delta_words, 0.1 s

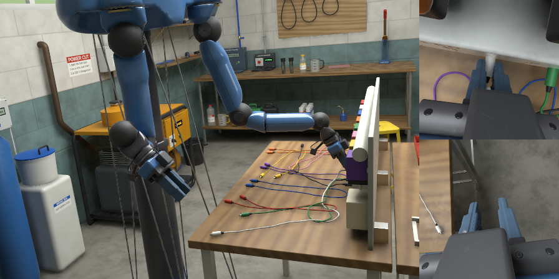R -117 429 1045, 64 73 -22, -32 0 -95, 28. L 503 617 1595, 46 87 -18, -37 0 -93, 13. Base. Camera 681, -3 27 96, 100 10 0

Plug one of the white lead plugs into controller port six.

R right 0 L left 1 up 1 tipaway 0 open 15 B500500500
